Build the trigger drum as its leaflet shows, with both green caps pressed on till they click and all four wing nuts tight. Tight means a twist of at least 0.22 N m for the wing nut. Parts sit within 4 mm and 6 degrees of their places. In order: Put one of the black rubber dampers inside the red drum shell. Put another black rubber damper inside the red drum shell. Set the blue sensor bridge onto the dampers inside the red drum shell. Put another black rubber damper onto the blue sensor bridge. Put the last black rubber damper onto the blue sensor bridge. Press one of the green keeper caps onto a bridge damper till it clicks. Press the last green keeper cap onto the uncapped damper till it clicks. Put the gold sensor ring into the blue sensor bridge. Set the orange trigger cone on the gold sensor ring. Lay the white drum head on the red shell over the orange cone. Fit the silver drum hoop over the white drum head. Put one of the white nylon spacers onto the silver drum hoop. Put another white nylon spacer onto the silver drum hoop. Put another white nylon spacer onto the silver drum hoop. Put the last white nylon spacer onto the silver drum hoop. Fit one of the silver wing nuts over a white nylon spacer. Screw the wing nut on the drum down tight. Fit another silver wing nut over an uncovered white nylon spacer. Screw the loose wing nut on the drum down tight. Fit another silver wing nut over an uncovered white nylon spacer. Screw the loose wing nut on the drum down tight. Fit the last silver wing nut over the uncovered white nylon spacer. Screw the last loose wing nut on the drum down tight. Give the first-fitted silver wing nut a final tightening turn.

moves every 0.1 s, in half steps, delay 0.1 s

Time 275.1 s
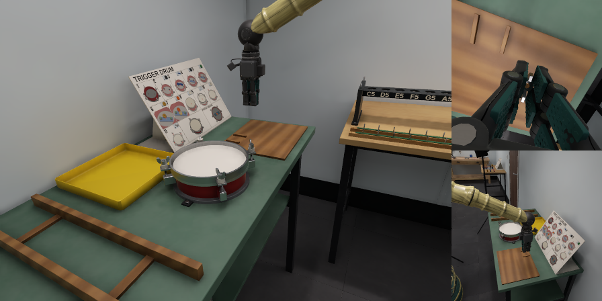C526 R518570501499600500540500591010e616462451

R432488420501468498500
R432498417500468500500e460508479
R433500418499466502500
R433500418499466502500
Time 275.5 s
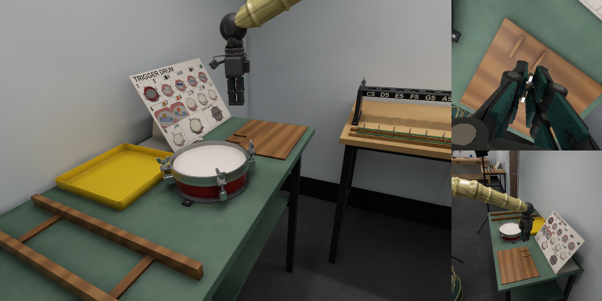C526 R504566484501600501517499599010e608461445

R433500418500466500500
R432498417500466500500
R432500417499468502500
R434502421500470503500
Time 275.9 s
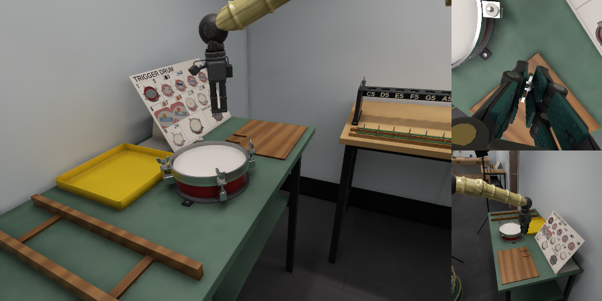C526 R489566466501600500490500600010e597464438

R438508425500472500500e456526475
R455516445500484500500e465524483
R474526469
R489520488
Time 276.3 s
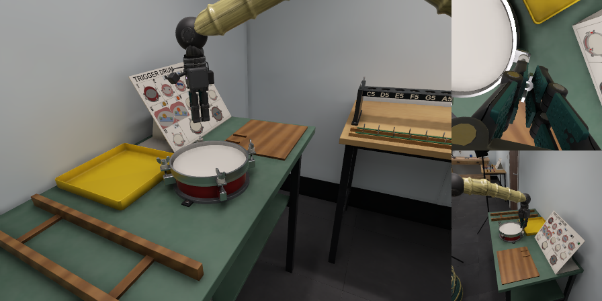C526 R476568451501600501472500596010e587469432

R498514496
R501506498
hold
hold
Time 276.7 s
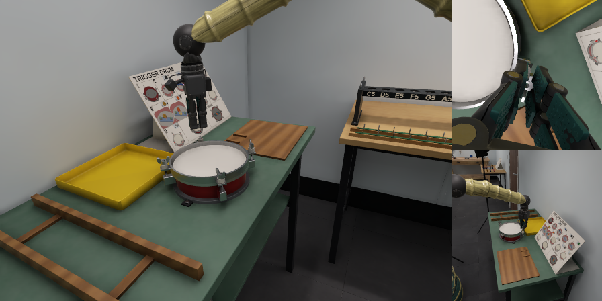C526 R475572450500600500472500596010e586471432

hold
hold
R500500500
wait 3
R501506498
R503514497
R503520497
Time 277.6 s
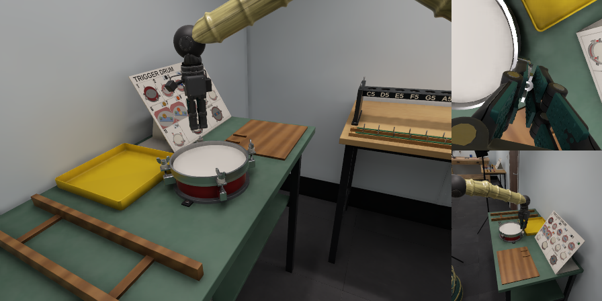C526 R475573450500600500472500596010e586471432

R503522497
R501518498
R500516500
R500516500
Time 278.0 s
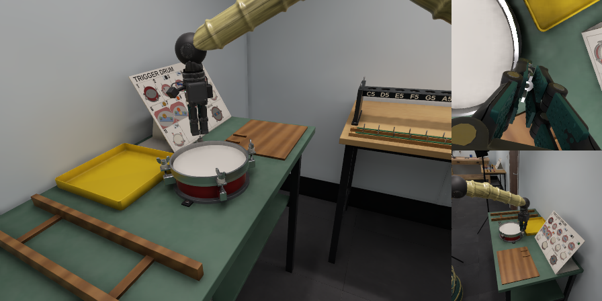C526 R475577449500600500472500596010e585472432

R501516498
R501514498
R500516500500506500500
R500510500500546500500
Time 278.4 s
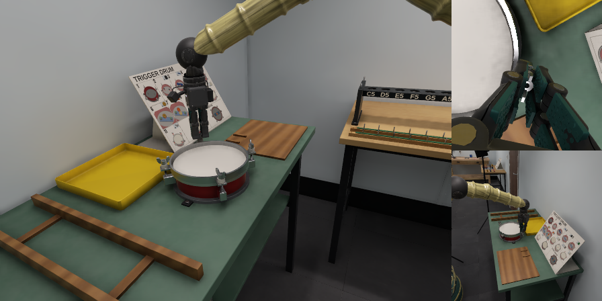C526 R475581449500600500473500596010e584473433

R500504500500588500500
R500504500500606500500
R500504500500610500500e483484453
R499504502500612500500
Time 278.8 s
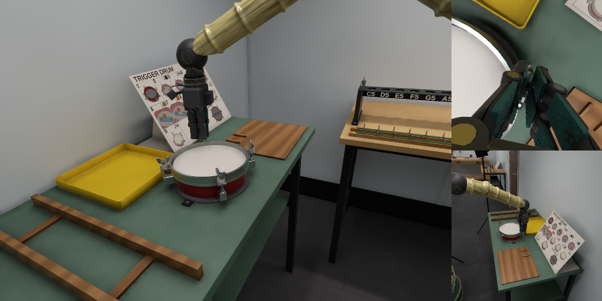C526 R475581449500600500535500594010e581470426

R499506502500612500500
R499506502500610500500
R499506502498604499500
R500504503498566499500
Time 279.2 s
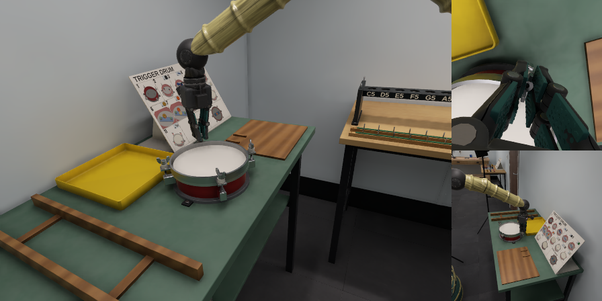C526 R475581449499600500592501538010e577467414

R500504503501524498500
hold
hold
R499504502500500500512
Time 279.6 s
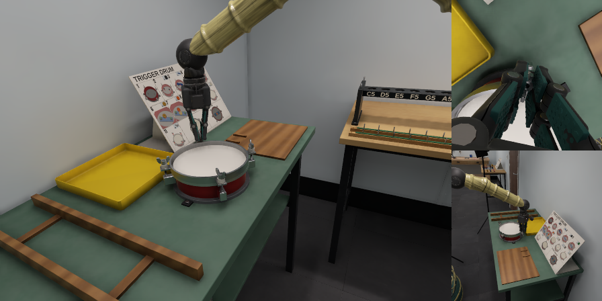C526 R475581449500600500598500520010e575467410

hold
hold
hold
R504500501
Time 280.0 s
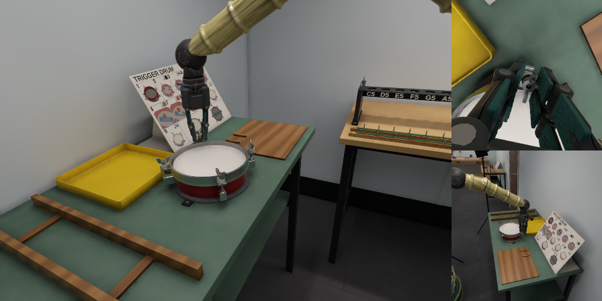C526 R475581449500600500598500520021e575467410

R502478501
R506458500
R529466507e527470505
R549494514500500500478e534468513
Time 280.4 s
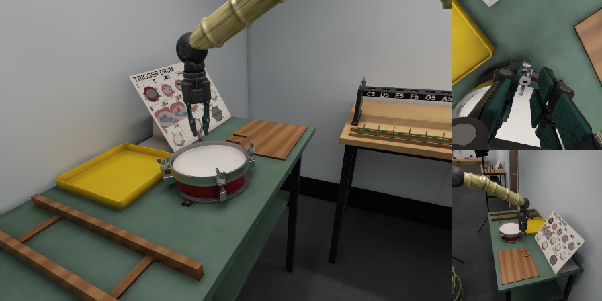C526 R476576450500600500598500520022e576465409

R539512504500494500500e524478513
R517518483501486498500
R504512461501482498500
R500504452500482500500
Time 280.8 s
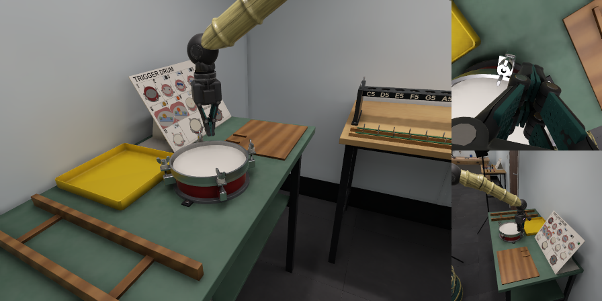C526 R483578448500600500596500526000e581460411

R486498461500482500500
R468500470500482500500
R456504480500482500500
R454502489500484500500
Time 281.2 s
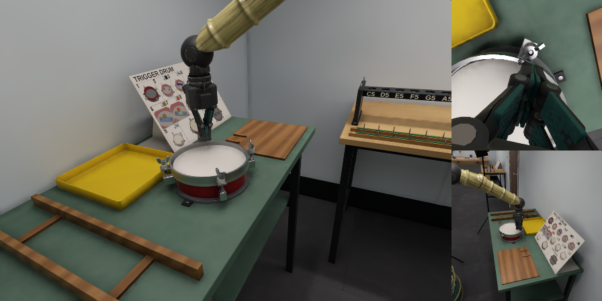C526 R479578441500600500592500539000e580460408

R463500518500484500500
R468500546500482500500
R465500565499482502500
R461500566499482502500
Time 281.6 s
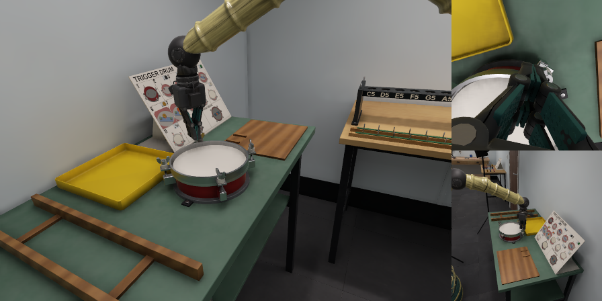C526 R470578446500600500586499551000e575468411

R487502552502482501500
R517500539502482501500
R537496530502484501500
R543498521502484501500
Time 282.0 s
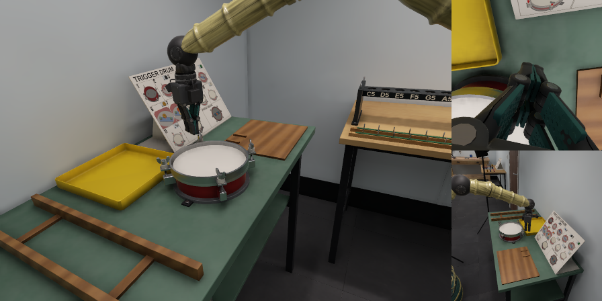C526 R469579456500600500579500562000e574475419

R542500491500482500500
R543500460500482500500
R552498447500482500500e539450494
R557496446500482500500e541452496
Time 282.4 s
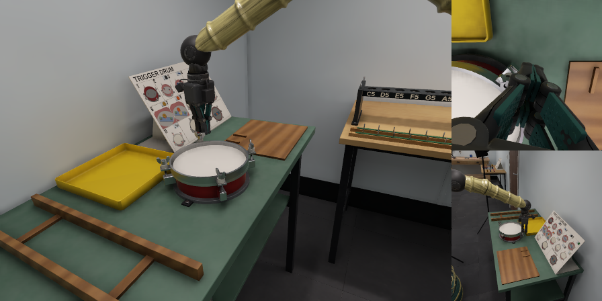C526 R479579453499600500570500572000e581467421

R529498454498482499500e521472492
R493500457500482497500e495496488
R470502458500484497500
R464502466500484500500
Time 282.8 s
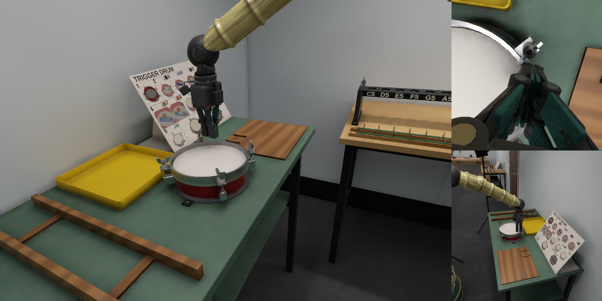C526 R483579444500600500560500580000e585461419

R459498496500482500500
R449500525500482500500
R436502537499482502500
R433502534499482502500
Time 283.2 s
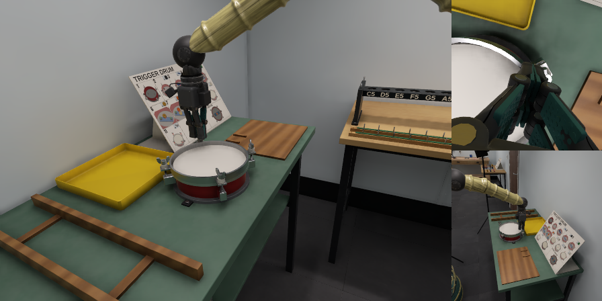C526 R473578444500600500549500587000e580467419

R460500537500482500500
R494498543502484501500
R516498546500484503500
R527498542502482501500
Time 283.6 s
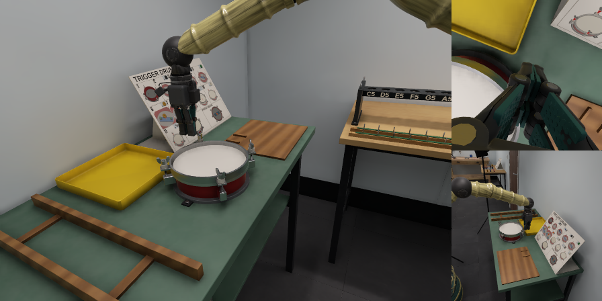C526 R466579453500600500537500593000e575477423

R541500514502482501500
R556500488500482500500
R571498480500482500500
R574498482500482500500e555450519
